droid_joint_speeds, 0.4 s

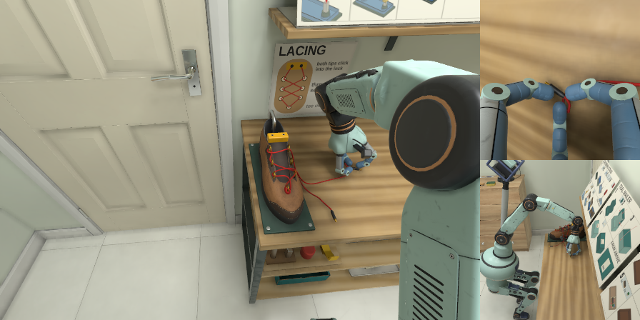R joints 7 22 84 -27 72 -63, 494 -173 827, -19 -43 -88, 35 81 -47, 17, tips 0 -17 133, 14 8 132, -14 8 133. Torso joints 60. Base. Head -5 46. Camera 91 203 1305, 70 -6 -72, -8 -100 0

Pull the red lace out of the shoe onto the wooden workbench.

[0.00, -0.02, 0.05, -0.04, -0.05, -0.05, 0.86, 0.000, 0.000, 0.000, 0.000, 0.000, 0.000, 0.000, 0.000, 0.000, 0.000, 0.000, 0.000, 0.000, 0.00, 0.00]
